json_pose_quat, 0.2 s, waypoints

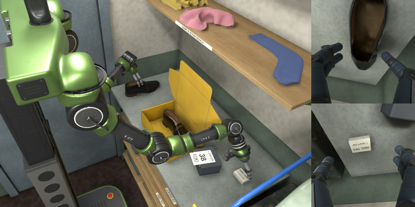R 706 -373 978, 26 -2 -97, 6 100 0, 122, tips 0 -70 146, 12 69 146, -12 69 146. L 535 478 956, 31 -12 -95, -1 99 -13, 78, tips 0 46 145, 12 -48 147, -12 -49 146. Base. Camera 17 -794 1975, 35 66 -67, 90 -45 2
{"right": {"position": [0.706, -0.373, 0.978], "rotation": [0.130, 0.032, 0.991, -0.005], "gripper": 0.122, "thumb": [0.000, -0.070, 0.146], "index": [0.012, 0.069, 0.146], "middle": [-0.012, 0.069, 0.146]}, "left": {"position": [0.535, 0.478, 0.956], "rotation": [0.154, -0.014, 0.986, -0.061], "gripper": 0.078, "thumb": [0.000, 0.046, 0.145], "index": [0.012, -0.048, 0.147], "middle": [-0.012, -0.049, 0.146]}, "base": [0.000, 0.000, 0.000]}

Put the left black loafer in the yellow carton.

{"left": {"position": [0.546, 0.478, 0.924], "rotation": [0.156, -0.014, 0.986, -0.060], "gripper": 0.068, "thumb": [0.000, 0.040, 0.145], "index": [0.012, -0.043, 0.147], "middle": [-0.012, -0.044, 0.146]}}
